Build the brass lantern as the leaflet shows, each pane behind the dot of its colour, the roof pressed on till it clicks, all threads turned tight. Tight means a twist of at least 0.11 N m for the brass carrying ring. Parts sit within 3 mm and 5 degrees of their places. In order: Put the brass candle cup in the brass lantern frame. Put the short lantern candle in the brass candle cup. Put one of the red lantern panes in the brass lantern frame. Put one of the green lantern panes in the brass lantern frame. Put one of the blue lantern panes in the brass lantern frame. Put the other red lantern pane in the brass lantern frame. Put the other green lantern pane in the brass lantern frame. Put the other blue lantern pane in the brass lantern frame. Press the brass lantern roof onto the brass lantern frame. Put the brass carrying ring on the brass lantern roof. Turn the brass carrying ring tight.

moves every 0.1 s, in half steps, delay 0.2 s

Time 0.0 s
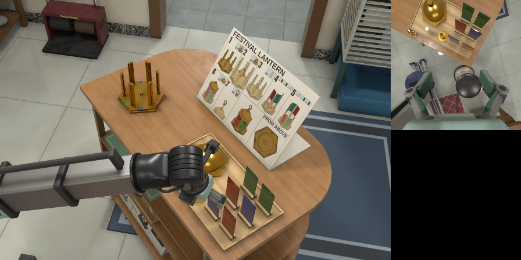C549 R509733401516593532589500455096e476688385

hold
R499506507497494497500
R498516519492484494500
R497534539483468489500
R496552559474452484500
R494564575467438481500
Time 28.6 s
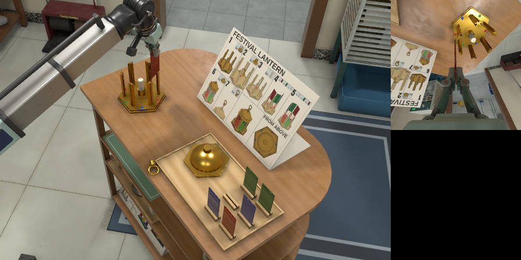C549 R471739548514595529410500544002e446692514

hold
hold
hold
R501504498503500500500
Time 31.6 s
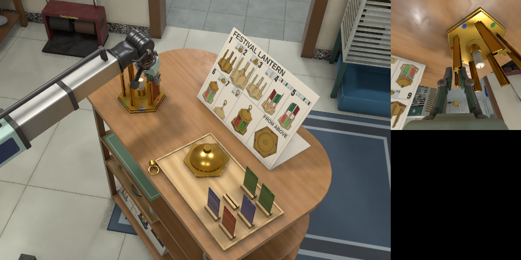C549 R470773550514594532408500540016e445722514

R534384458497526507500
R557402425493544512500
R580444397490562515500
R592482382489572517500
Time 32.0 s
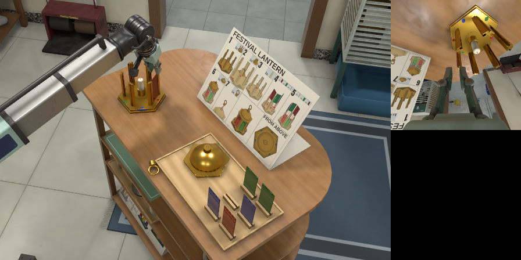C549 R472757548514594531410499544016e446708513

R599510374489578517500
R601522371489580514500
R602526369490582510500
R601526368488582506508
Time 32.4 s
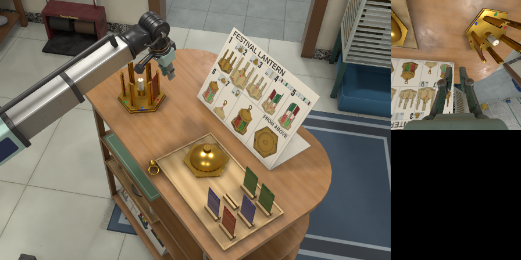C549 R486751530515597521433495574016e458702503

R601526368489584504500
R601526368489584501500
R602526369488582498500
R602526369488582496500
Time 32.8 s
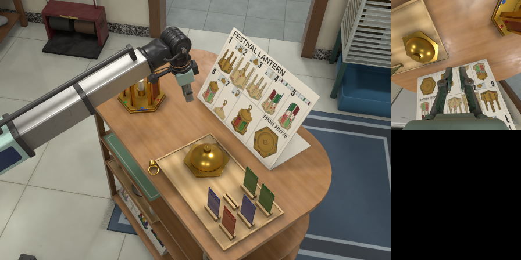C549 R502755509517598507473497596018e472704491

R602526369491582492500
R601526368490582490500
R601526368490582487500
R601526371491582485500
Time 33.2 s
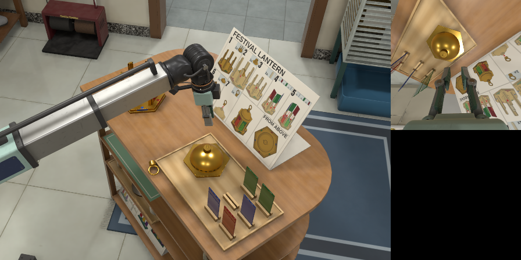C549 R519759487518598493520503598024e487708480

R600524372491580482500
R595524379492574481500
R577520400494560482500
R557514425494544485500
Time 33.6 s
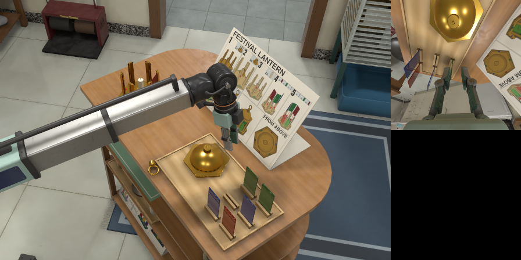C549 R536763466519596480562504579024e502713468

R533508455495526491500
R515504478497514495500
R505502494
hold
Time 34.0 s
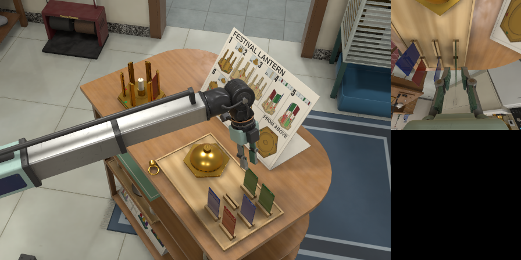C549 R547766452520594471582500558024e512716461

hold
hold
R503512497
R506526492
R509538489
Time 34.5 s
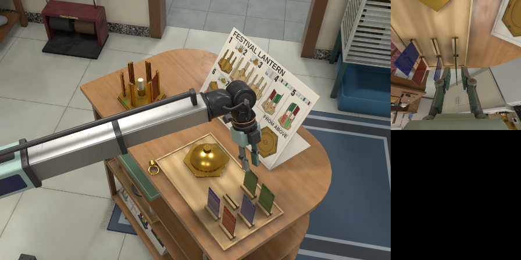C549 R547766452520593470583500556024e512716461

R508542486
R507538488502500501500
R506532489502500501476
R505522494
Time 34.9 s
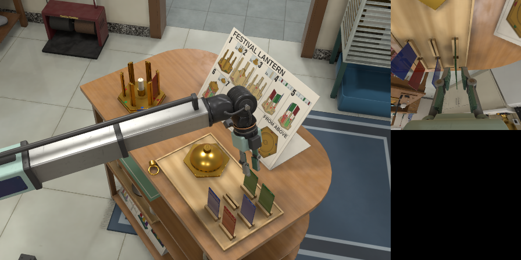C549 R548771450520593470583500556024e513721459

hold
R501504498
hold
hold
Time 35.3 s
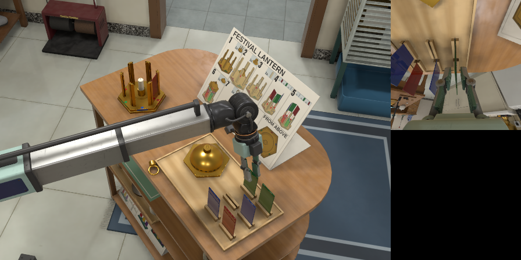C549 R549775449520594471583500556013e514725458

R500498500
R500480500
R497456503500498500500
R489422517499488504500
R475402534500474510500
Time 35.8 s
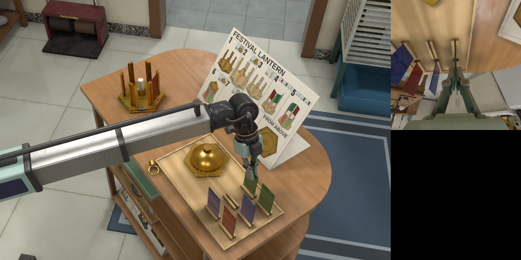C549 R549775449520594471583500556002e514724458

R458410561499454520500
R442436582500438526500
R432460597502426530500
R428472606503420531500
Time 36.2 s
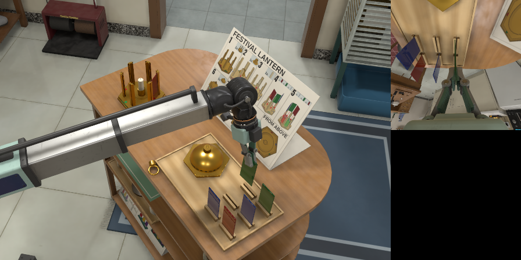C549 R546762453519594473576504565002e512712461

R425474606505418529500
R425476606506418528500
R425478606507418526500
R426478608510416523500
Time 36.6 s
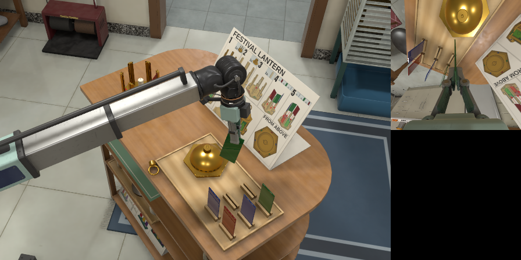C549 R535756470513597481540513591002e505705471

R426476608511416522500
R426476608511416519500
R425476606512416517500
R425478606513416516500
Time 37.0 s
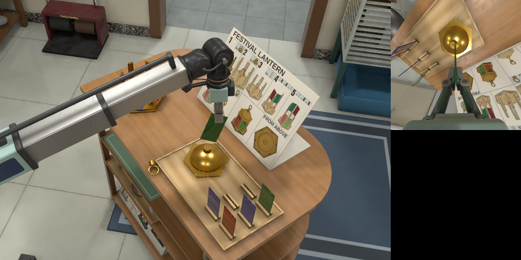C549 R523752487506599489493511599002e497701482

R425476606516414515500
R426476608518414512500
R426476608518416509500
R426476608519416508500
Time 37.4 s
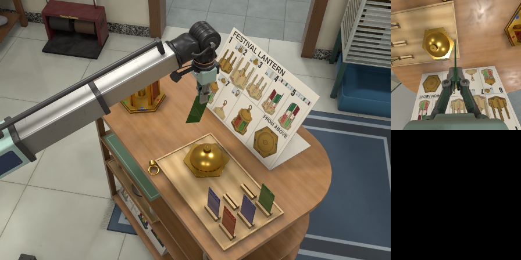C549 R510748504500600498447502585002e489697493

R425476606521416506500
R425476606522416505500
R425476606523416503500
R425476606526416500500
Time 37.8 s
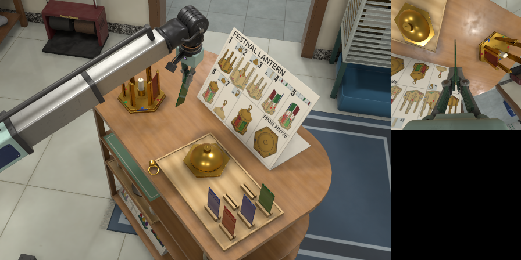C549 R498744522494600507414491551002e482694504

R426476608527416498500
R426476608528418497500
R426476608529418495500
R426478605529420493500
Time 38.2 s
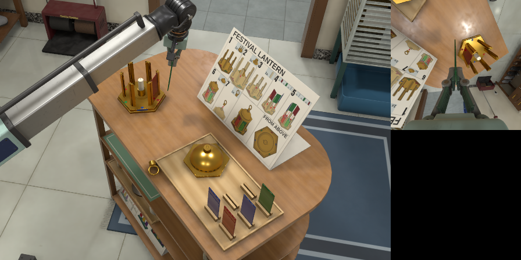C549 R486740539488598516401487504002e474691515

R431494599529424493500
R437512588528434491500
R458534561519454495500
R477544532
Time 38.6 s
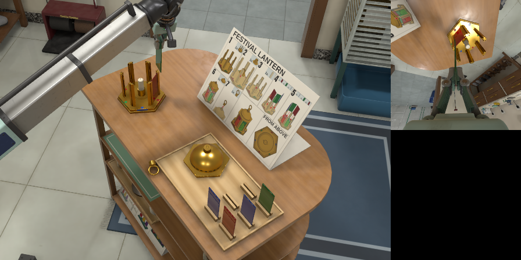C549 R474737556482595524409493458002e467690526

R491536511506490499500
R497522503
hold
R500502500
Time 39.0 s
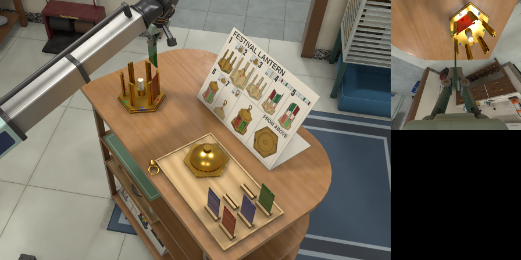C549 R469743564479593528419500441002e464696531

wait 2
R500502500
R499506502500502500500
R499512502
R499516502
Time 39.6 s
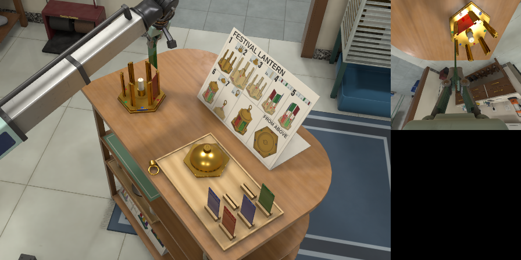C549 R469744564479593529420500440002e463697531

R500514500
hold
hold
hold
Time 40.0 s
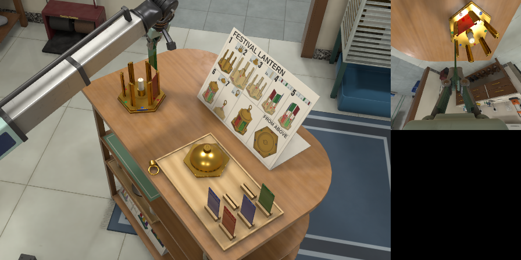C549 R469746564479593529419500441002e463699531

hold
R500518500
R500536500
R500562500
R500580500
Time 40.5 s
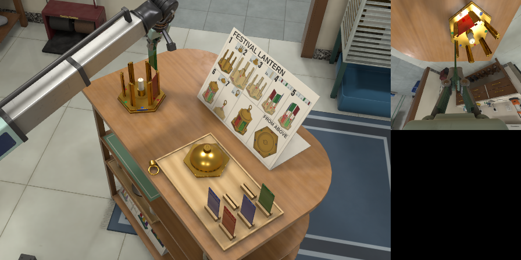C549 R469747564479593529419500441002e463700531

R500592500
R500596500
R500584500
R498568499
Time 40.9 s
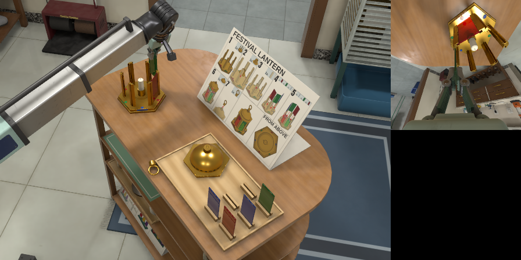C549 R469759564479593529419500441002e463710531

R500548500
R500534500498500499510
R500520500
hold
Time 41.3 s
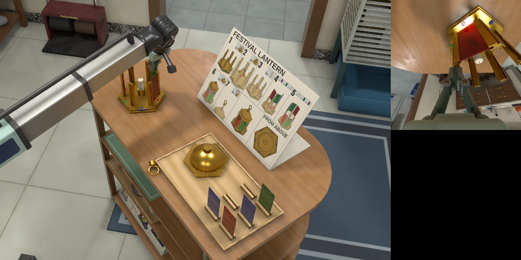C549 R469771564479593529419500441002e463721530

hold
hold
hold
R500478500
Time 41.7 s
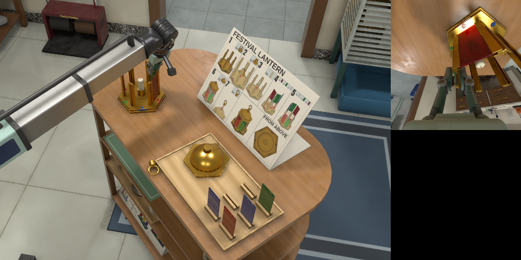C549 R469773564479594529419500441016e463723531

R501452496500504500500
R508416478496514502500
R516396454489528504500
R527412424481548508500
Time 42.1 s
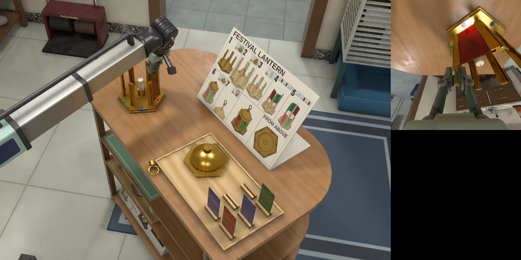C549 R469771564479594529419500441016e463720531

R537444399474566510500
R545478383471578510500
R548498377471582507500
R547508374472584506500
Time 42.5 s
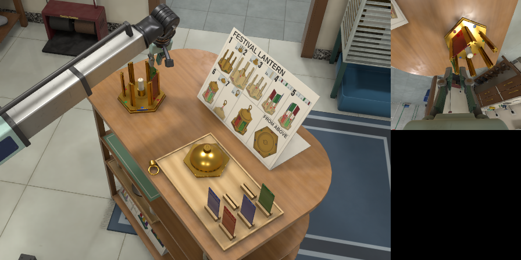C549 R472757554482595525408493461016e464707523

R547510374473586504500
R546510373475586503500
R546510373474586500500
R547512374476586498500
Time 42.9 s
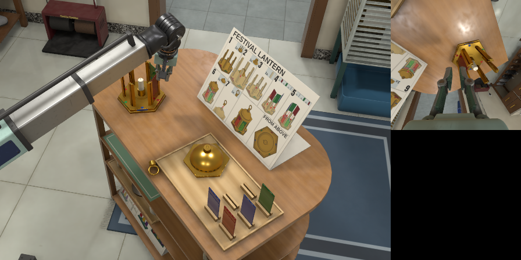C549 R480757534488598517401487509016e468706509

R547512374477588497508
R547512374479588494500
R546512373481588492500
R547510374482588491500
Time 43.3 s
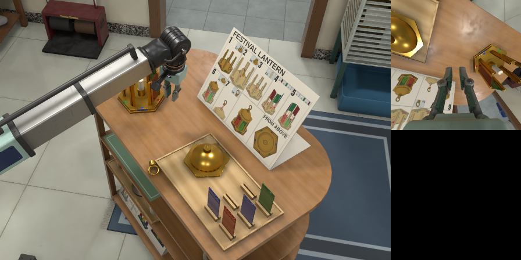C549 R488759513494600508418491556017e471707495

R547510374483588489500
R547510374484588487500
R547512374487586484500
R547512374487586482500
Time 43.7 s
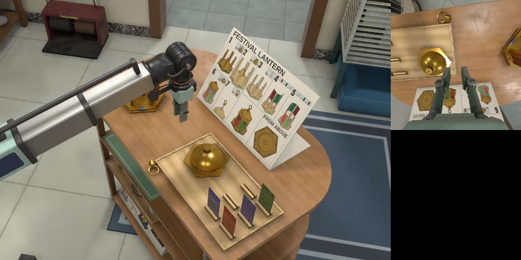C549 R496760493500600499454501589024e474708481

R546512373488586480500
R545510374489586478500
R546510373490586477500
R547510374493586474500
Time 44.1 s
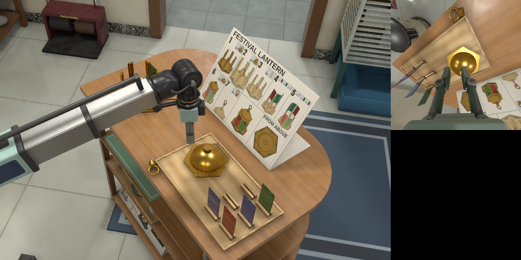C549 R503762472507599490502510599024e477711468

R547510374494586472500
R546510375497584472500
R543510383497578472500
R536508404499564476500
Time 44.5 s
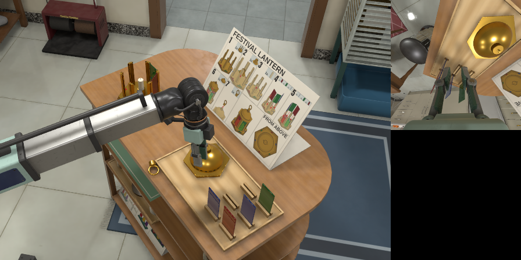C549 R511764452513597481550510586024e481713454

R526506429498548480500
R515504458499528489500
hold
hold
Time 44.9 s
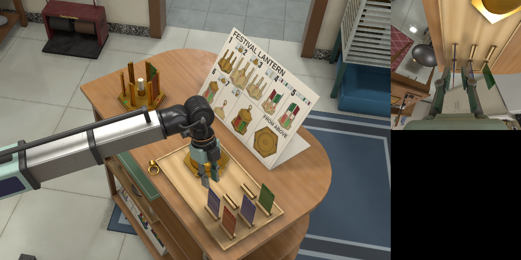C549 R517766435517595474580502560024e484715443

R501500498
hold
hold
R501512496
R505526491
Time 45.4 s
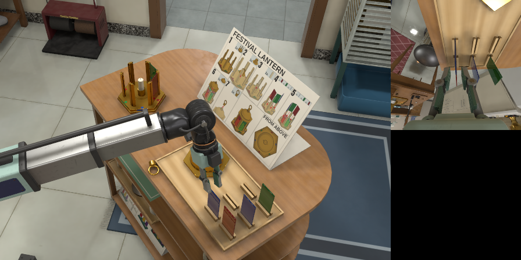C549 R518766432518594473583500556024e484716441

R507540488
R508544486
R507540488
R506534489501500498476
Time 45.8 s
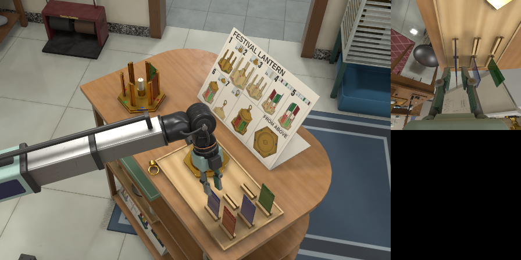C549 R519769431518594472583500556024e485719440

R503524493
R503512497
hold
hold
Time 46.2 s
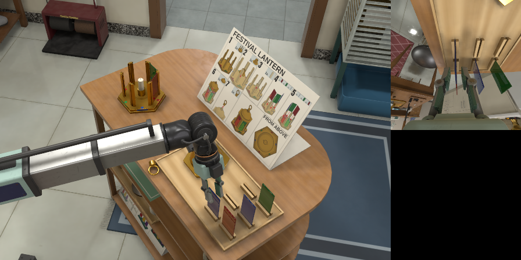C549 R520775429518594473583500556024e485724439

hold
R500496500
R500478500
R498456506
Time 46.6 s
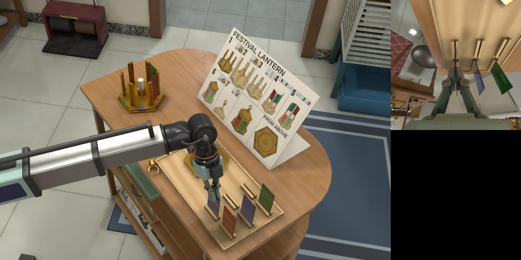C549 R520775429519594473583500556002e485724439

R484440536500494500500
R467436573500484503500
R449444608502476504500
R438452632502470504500
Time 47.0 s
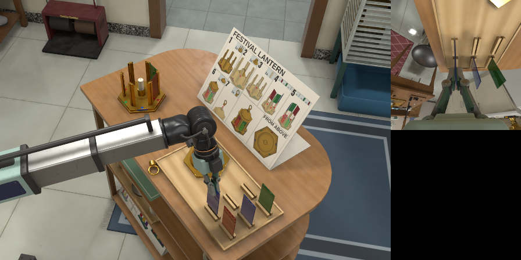C549 R519769432519595473582499557002e485720440

R434462642502468504500
R432464648503468503500
R432466648503468503500
R431468650503466503500
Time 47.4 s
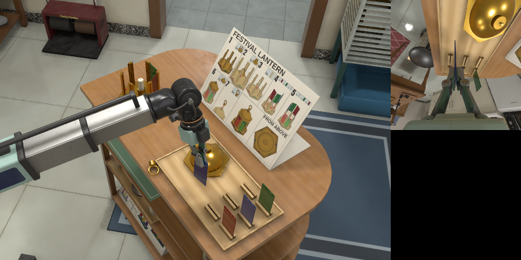C549 R509761453521595477572501570002e476712455

R431468650503466503500
R431468650503466503500
R431468650502468501500
R431466650502466501500
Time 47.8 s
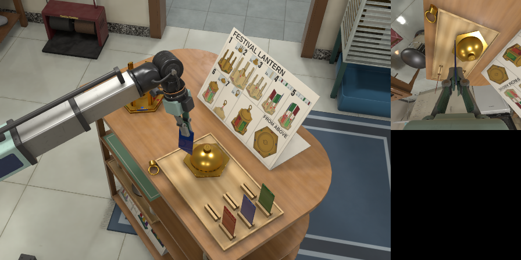C549 R498755477524596483557500582002e465707473

R431466650502466501500
R432466648503466500500
R432466648501466498500
R431468650501468498500
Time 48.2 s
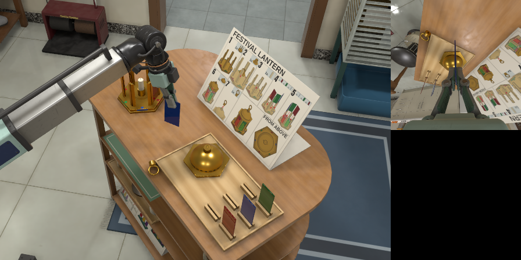C549 R487750502526596488541500591002e454702492

R431466650501468498500
R431466650501468498500
R432466648501466498500
R429466649500466497500
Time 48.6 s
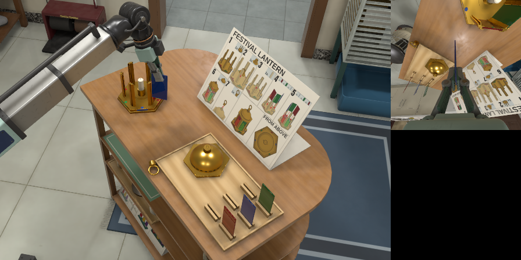C549 R476745526529596493524500597002e443698510

R431468650500466497500
R431470647501466496500
R436484641501468496500
R441502627501472496500
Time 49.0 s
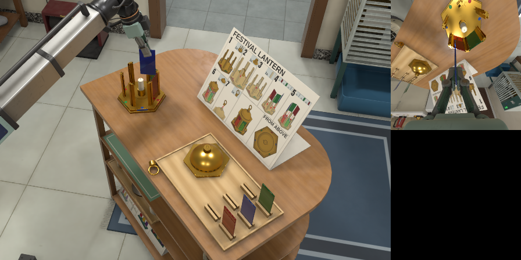C549 R464739550531595499505500600002e433693530

R460528588500480497500
R477544548
R492538517
hold
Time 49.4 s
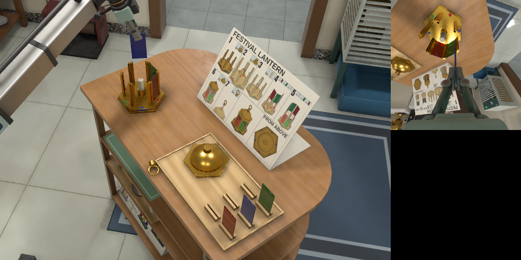C549 R456740569533594503490500600002e424692546

hold
hold
hold
R500502500
